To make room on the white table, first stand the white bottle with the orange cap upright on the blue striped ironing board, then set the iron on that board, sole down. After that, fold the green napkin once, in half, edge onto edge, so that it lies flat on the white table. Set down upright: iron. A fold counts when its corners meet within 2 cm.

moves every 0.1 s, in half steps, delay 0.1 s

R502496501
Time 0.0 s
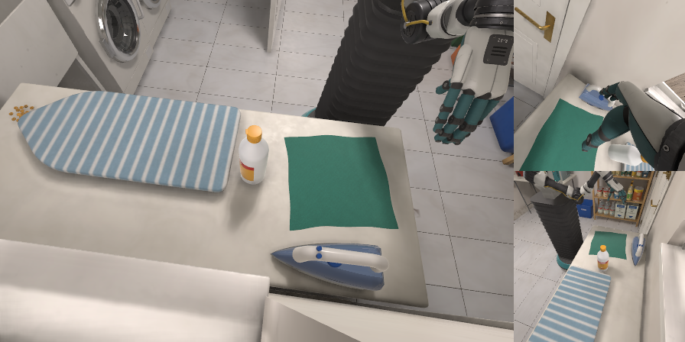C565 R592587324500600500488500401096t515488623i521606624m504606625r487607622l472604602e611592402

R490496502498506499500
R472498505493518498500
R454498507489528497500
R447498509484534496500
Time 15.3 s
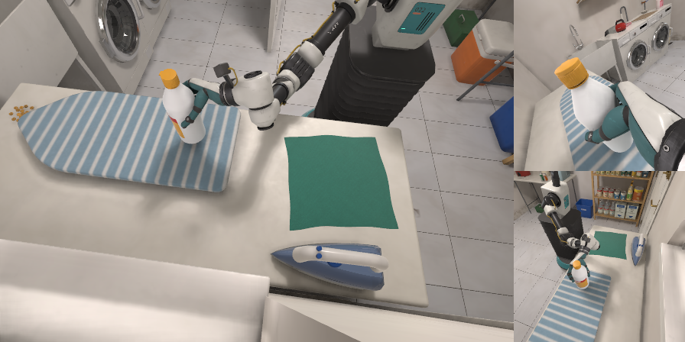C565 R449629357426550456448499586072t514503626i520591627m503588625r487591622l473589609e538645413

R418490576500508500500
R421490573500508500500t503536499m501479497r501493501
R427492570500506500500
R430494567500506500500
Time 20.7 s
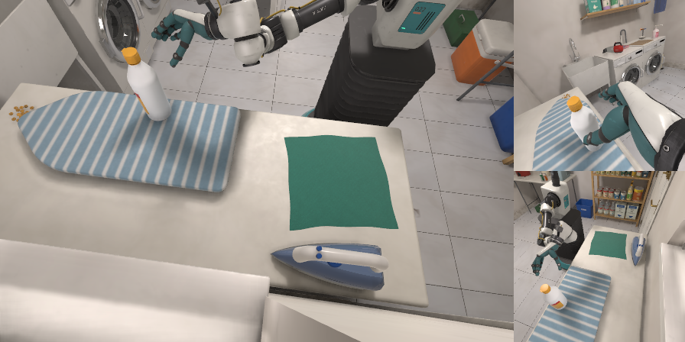C565 R445606389429562466446483582081t515500625i520595627m504598625r488598622l473593608e516633442

R556456469526468496500t500509499i501493499m500488500r500488500
R553468458522466499500t500505500i500490500m500490500r500490500
R551480448520466499500t500505500i500496500m500495500r500495500
R549486440516464500500t500502500i500496500m500497500r500498500
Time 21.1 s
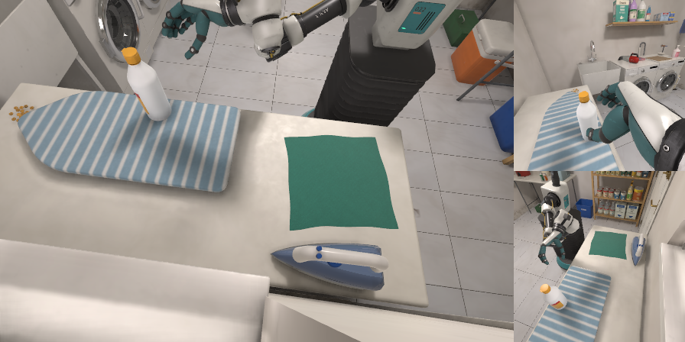C565 R457599382439570463429472565060t515510624i521585626m504584625r488584622l473585609e519634434

R548492436515462502500t500507500
R549496430513462503500t500501500
R550502428512462505500t500499500
R551504423510462506500
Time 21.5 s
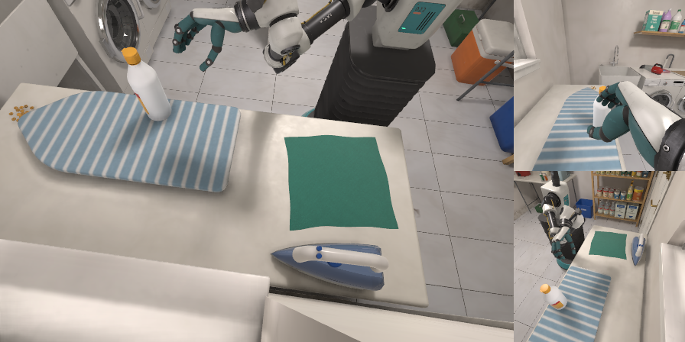C565 R466599368449574456415466541054t515514625i521583626m504582625r488583622l473585609e525637424

R550506421510462506500
R552506419510460506500
R553510417508460506500
R555510416508462508500
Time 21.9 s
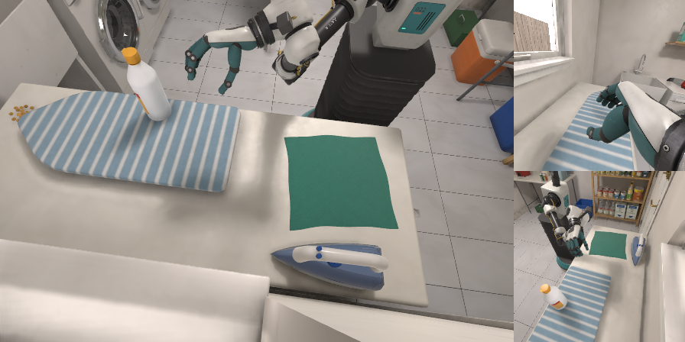C565 R477601351459575449409460514056t515512624i521582626m504582625r488583622l473585609e533641416

R559512413508462508500
R560514411508462508500
R562516410506460509500
R565516412508462508500
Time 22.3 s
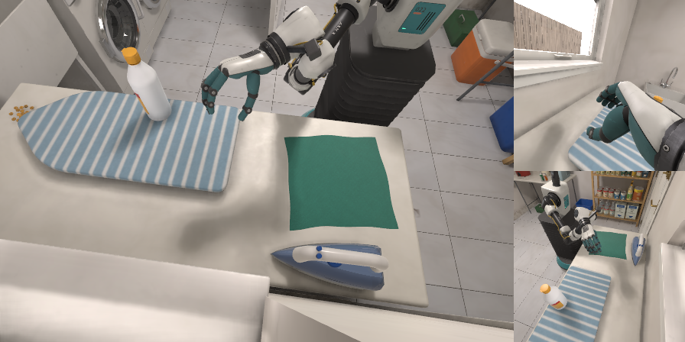C565 R489604333469577444412455487056t515512624i521582626m504582625r488583622l473585609e542644408

R566518411508462508500
R568518409509462510500
R570520410509462510500
R573520412509462510500
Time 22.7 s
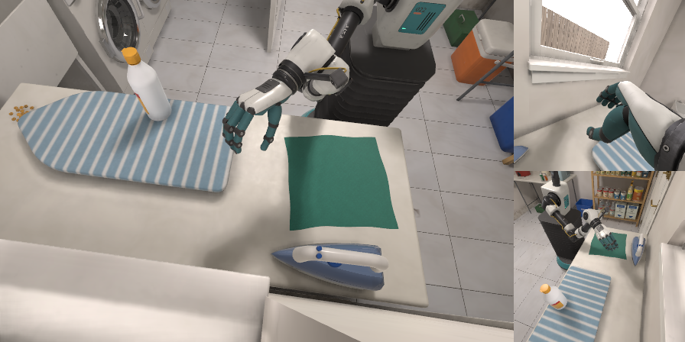C565 R502609314479579442422451462056t515512624i521582626m504582625r488583622l473585609e552644400

R575520411509462512500
R576522415510464514500
R577522419510464514500
R579524420510464514500
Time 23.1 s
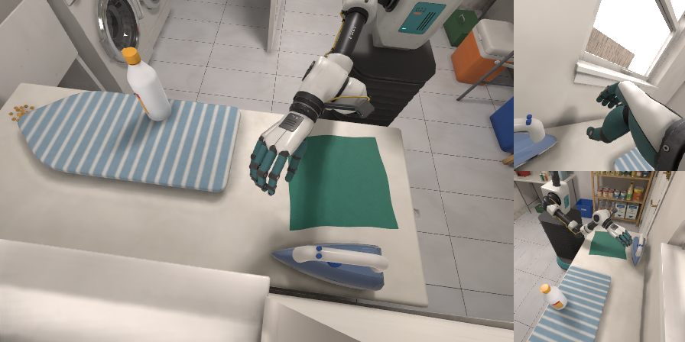C565 R517614296487582444439449440056t515512624i521582626m504582625r488583622l473585609e562641394

R582524424510464514500
R585522427510464516500
R588520433508466516500
R591522436508466516500
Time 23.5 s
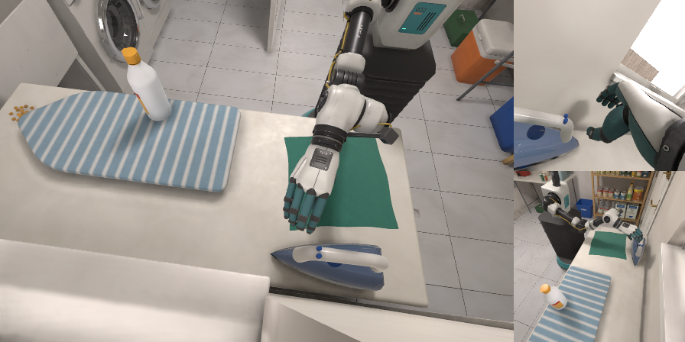C565 R534620281492585448462449423056t515512624i521582626m504582625r488583622l473585609e571635388

R591522442508466516500
R578516456506470515500
R562510468503478512500
R535504485502488508500
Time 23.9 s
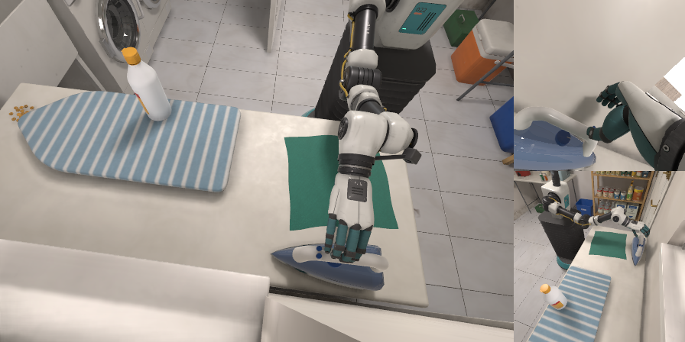C565 R550625270494587451485450414056t515512624i521582626m504582625r488583622l473585609e579628383

R516498496
hold
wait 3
R500498502
hold
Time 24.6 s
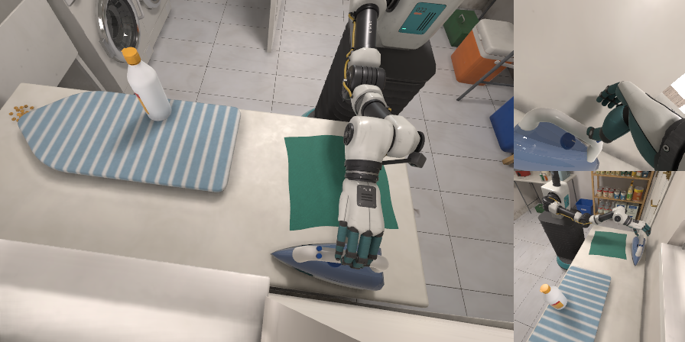C565 R553625268494587451489451414056t515512624i521582626m504582625r488583622l473585609e580627383

hold
hold
R501522504
R501548504
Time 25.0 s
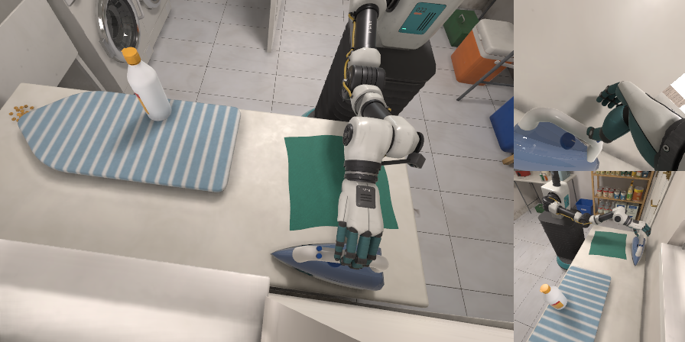C565 R553625268494587451489450414056t515512624i521582626m504582625r488583622l473585609e580627383

R502566501
R501558498
R502550493
R502542491
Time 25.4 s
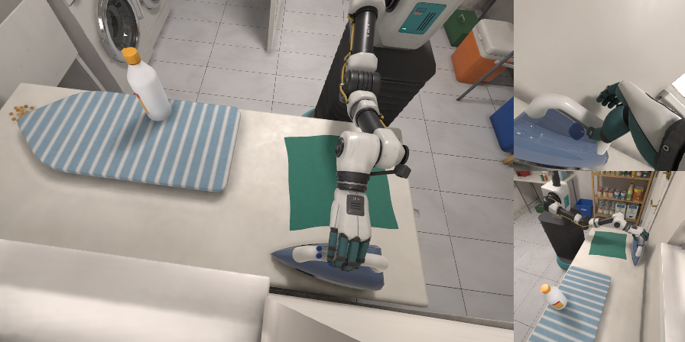C565 R553638268494587451489451414056t515512624i521582626m504582625r488583622l473585609e580632385

R501532489
R501526489
R502514493
hold
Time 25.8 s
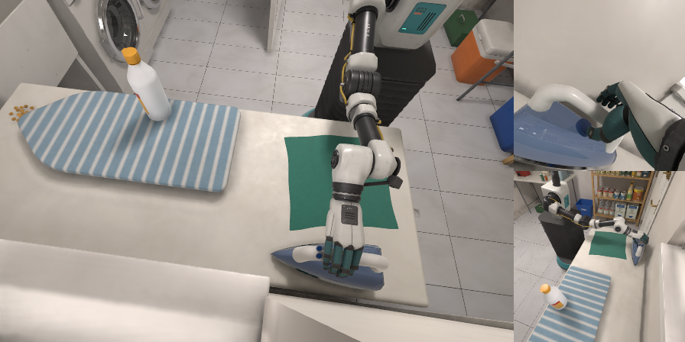C565 R553646265494587451489451414056t515512624i521582626m504582625r488583622l473585609e580632384

hold
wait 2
Rt500506500i500494500m500494500r500494500l500493500
Rt500512500i500488500m500488500r500488500l500487500
Ri500488500m500488500r500488500l500487500
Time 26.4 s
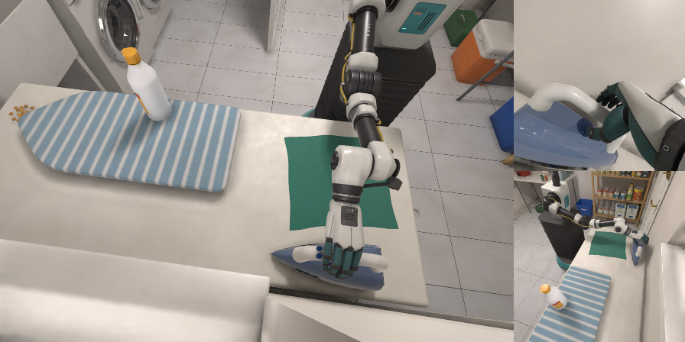C565 R553646265494587451489450414054t515512624i521581626m504581625r488582622l473584609e580632384

Rt500511500i500487500m500488500r500488500l500488500
Rt500510500i500487500m500488500r500488500l500488500
Rt500510500i500488500m500488500r500488500l500489500
Rt500510500i500493500m500494500r500495500l500495500
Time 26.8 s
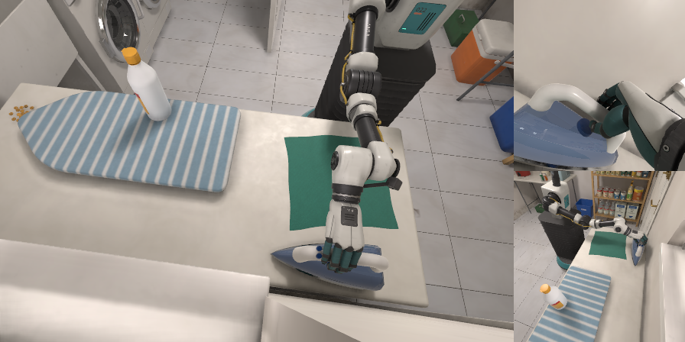C565 R553646265494587451489451414023t515526625i521565626m504565626r488566622l473567609e580632384

Rt500507498i500495498m500498499r500498499l500499500
Rt502524491i499488495m500496497r500496498l501498500
Rt504536483i499480491m500491495r500494498l501497499
Rt504537482i499479491m500490495
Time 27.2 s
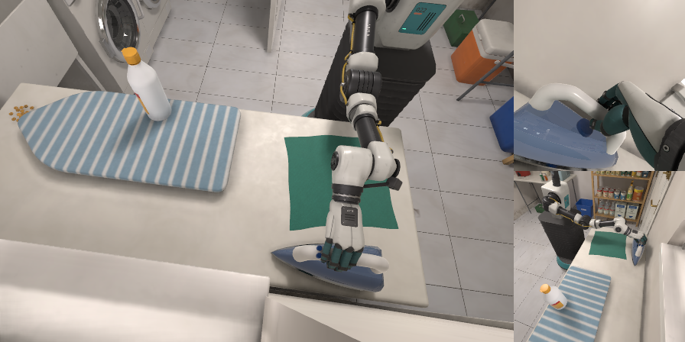C565 R553646265494587451489451414016t515529625i521561626m504561626r488563622l472564610e580631384

Rt504537481i498478490m501490495r501494498l500495499
R501488504i497478490r501493498l499496499
R501474504
R501450504t504532484i504479491l500496499
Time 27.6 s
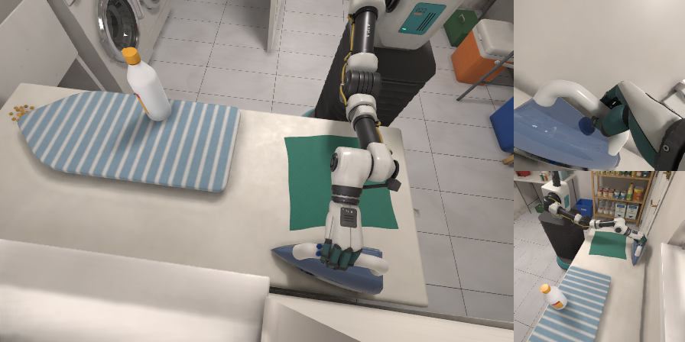C565 R553648265494587452489451413007t516536622i516558624m504557623r488559621l472563609e580632384

R500430506
R499424511498502500500t502532484i504479491m500495498
R492416518498506500500
R489418521500508500500
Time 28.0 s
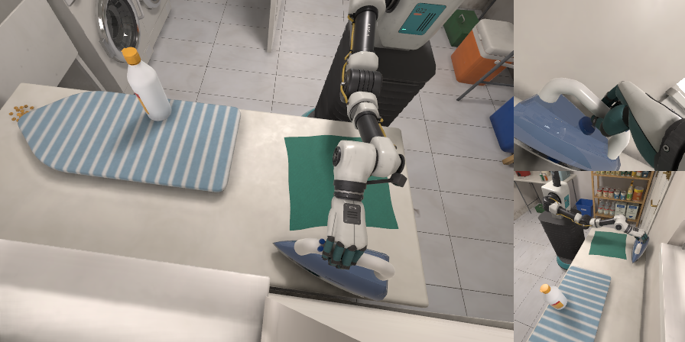C565 R552639265494587451489451414007t517535622i516558624m504556623r488557620l472560608e580629384

R488426519500508500500
R491440515500506500500
R497462511
R500478508t501532483i504478490m500496498l500498500
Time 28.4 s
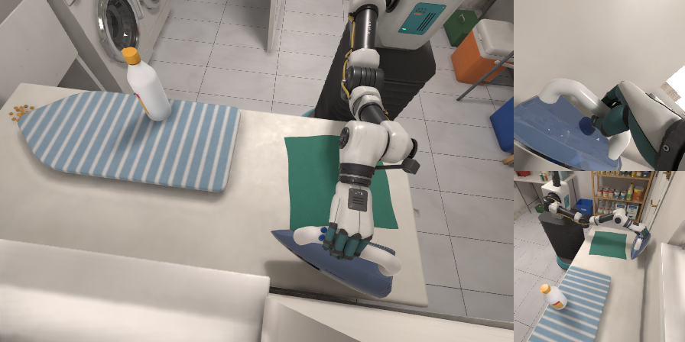C565 R549627268491587451484451415007t517535622i516558624m504556623r488556620l472560608e580626383

hold
hold
hold
R503486505t500532484l500497499
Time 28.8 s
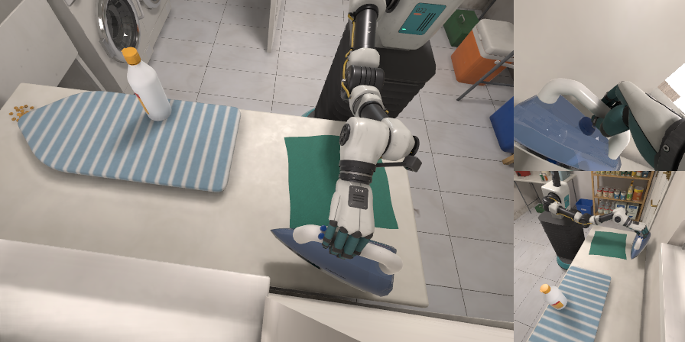C565 R549626268491587451484451415006t517535622i517558624m504556623r488557620l472560609e579626383

R500488508500502500500
R480488526500510500500
R456488548500522502500
R438488565500528502500
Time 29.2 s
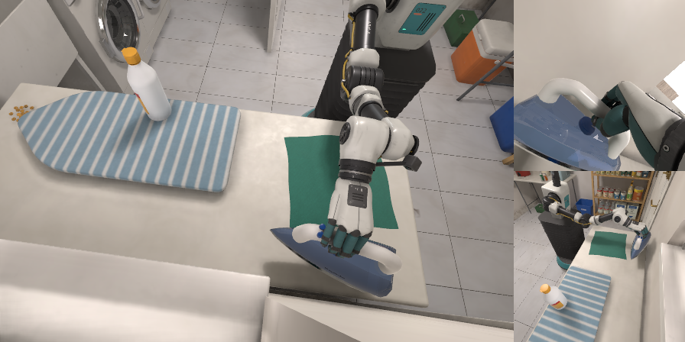C565 R547625269490587451482450415006t516535622i517558624m504556623r488557620l472560609e579627383

R431488571500532500500t499532484m501497499r500497499
R428486574500534500500
R431486571500534500500
R431486571500534502500
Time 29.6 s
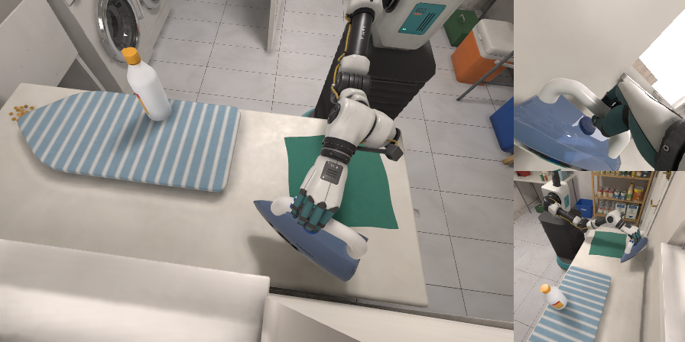C565 R533626282480587455464451421006t516535622i517557624m504555623r488556620l472560609e575637387

R429486571500534502500
R427488572500534502500t499531485
R429488571500534500500
R429488571500534500500
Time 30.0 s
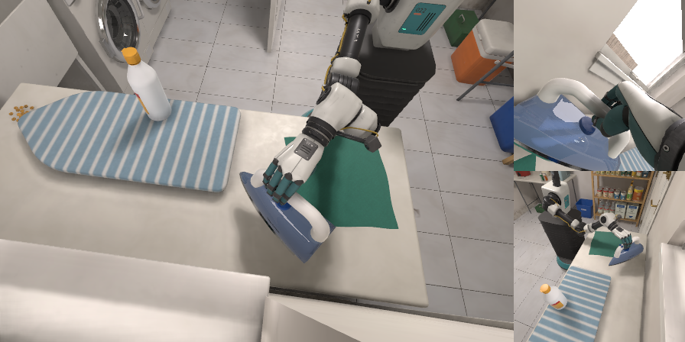C565 R517625296469587461447450431006t515535622i517557624m504555623r488556621l472560609e569642392

R429486571500534500500
R429486569502534501500
R429488569502534501500
R431490569500534502500t499531485m500498499l500496499
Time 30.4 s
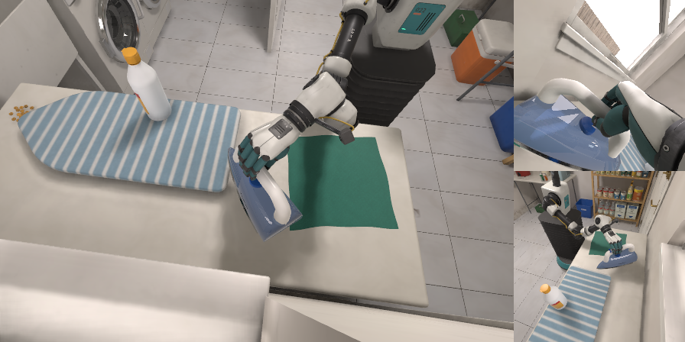C565 R502625310461587469432450446006t515535622i517557624m504555623r488556621l471560609e562645396

R431488571500534500500
R431486571500532500500
R431486569500532500500
R432490566500532502500
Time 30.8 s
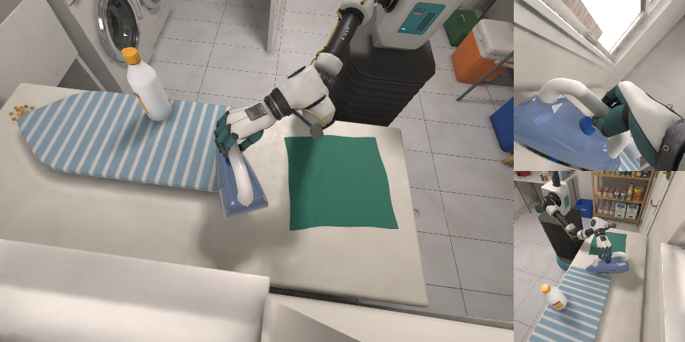C565 R486625323455587479421450463006t515535622i517557624m504555623r488556621l471560609e554645400

R436488565500532502500
R439488563502530500500t498530485m500499499l501496499
R439486563500530500500
R441486560500528502500
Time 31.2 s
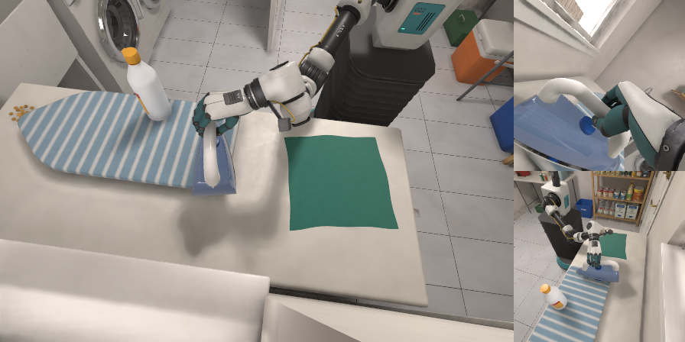C565 R472625336452587489415450481006t515535622i517557624m504555623r488556621l471560609e546643404

R444490557500526502500
R451496551500524500500
R460504545500520500500
R476514529500512500500
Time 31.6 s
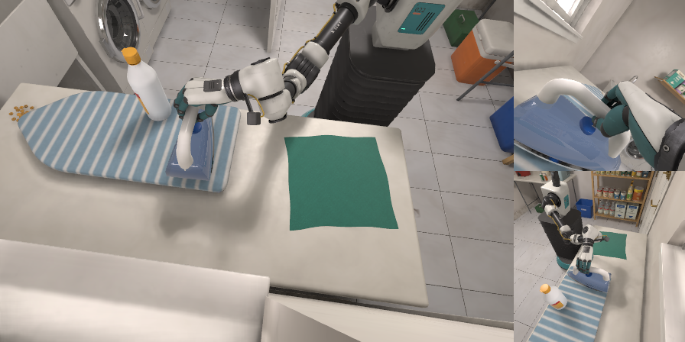C565 R459626348450587498413450496006t515535622i517557624m504556623r488556621l471560609e540640407

R493522514
R505522503
R507514502
R507508502
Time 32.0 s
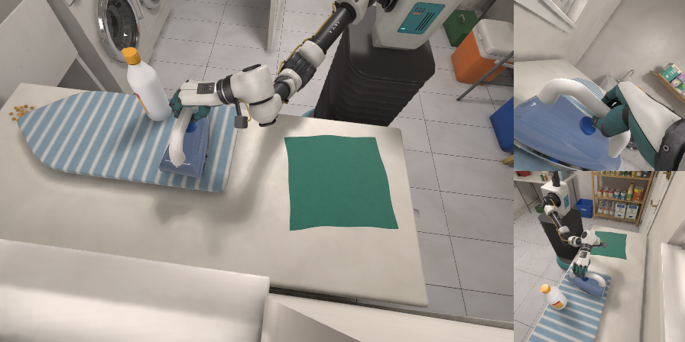C565 R456632351450587501413450501006t515535622i517557624m504556623r488556621l471560609e539642410

R505506503t498531485m500499500l502495499
R505506503
R505506503
R505500503
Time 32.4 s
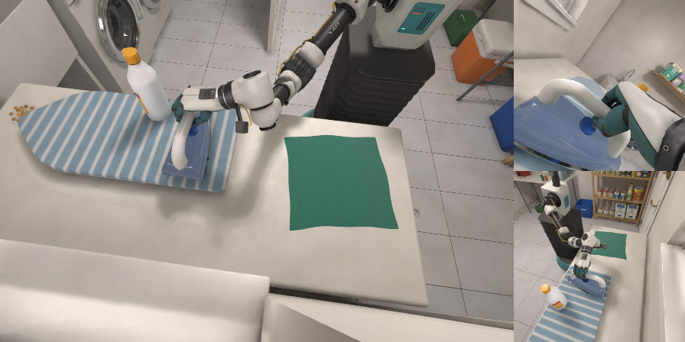C565 R456636351450587501413450501006t514535622i517557624m504556623r488556621l471560609e539644411

hold
hold
hold
R503494503t499516494i502488496r500499499l501497499
Rt501500500i500499500m500500501r500499500l500499500
